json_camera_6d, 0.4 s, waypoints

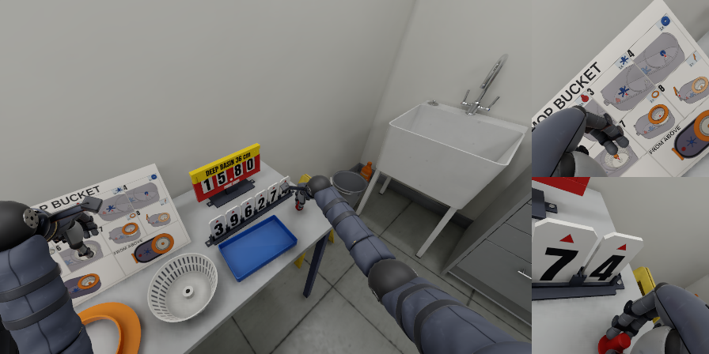R 136 110 873, -7 76 64, 1 -65 76, 8, tips 15 35 124, 24 58 126, 6 58 126, -10 40 64, -21 39 58. L -420 156 516, 1 76 65, 49 56 -67, 47, tips 15 -16 124, 24 -78 125, 6 -78 125, -10 -40 66, -21 -38 59. Base. Camera 675, 0 -76 -65
{"right": {"position": [0.136, 0.110, 0.873], "rotation": [-0.998, -0.055, -0.040, 0.005, -0.645, 0.764], "gripper": 0.008, "thumb": [0.015, 0.035, 0.124], "index": [0.024, 0.058, 0.126], "middle": [0.006, 0.058, 0.126], "ring": [-0.010, 0.040, 0.064], "little": [-0.021, 0.039, 0.058]}, "left": {"position": [-0.420, 0.156, 0.516], "rotation": [0.873, -0.319, 0.369, 0.487, 0.562, -0.668], "gripper": 0.047, "thumb": [0.015, -0.016, 0.124], "index": [0.024, -0.078, 0.125], "middle": [0.006, -0.078, 0.125], "ring": [-0.010, -0.040, 0.066], "little": [-0.021, -0.038, 0.059]}, "base": [0.000, 0.000, 0.000]}

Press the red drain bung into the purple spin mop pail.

{"right": {"position": [0.116, 0.088, 0.842], "rotation": [-0.998, -0.044, -0.053, -0.013, -0.645, 0.764], "gripper": 0.000, "thumb": [0.016, 0.046, 0.121], "index": [0.023, 0.053, 0.124], "middle": [0.006, 0.052, 0.123], "ring": [-0.010, 0.040, 0.059], "little": [-0.020, 0.040, 0.055]}, "left": {"position": [-0.420, 0.156, 0.516], "rotation": [0.873, -0.318, 0.369, 0.487, 0.562, -0.668], "gripper": 0.047, "thumb": [0.015, -0.016, 0.124], "index": [0.024, -0.079, 0.125], "middle": [0.006, -0.078, 0.125], "ring": [-0.010, -0.040, 0.066], "little": [-0.021, -0.039, 0.059]}, "base": [0.000, 0.000, 0.000]}
